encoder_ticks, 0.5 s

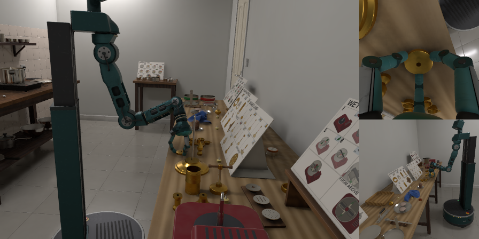R joints 15 11 106 -36 -96 -126, 428 -157 16, 0 0 -100, -18 98 0, 48, tips 0 -32 152, 27 15 152, -28 16 152. Torso joints 654. Base. Camera 29 -1378 535, 29 92 -26, 96 -29 4
2215,2170,3257,1640,955,615,48,0,-32,152,27,15,152,-28,16,152,654,0,0,2048

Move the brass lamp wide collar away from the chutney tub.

2214,2170,3256,1640,956,616,53,0,-36,151,29,17,151,-31,18,151,654,0,0,2048
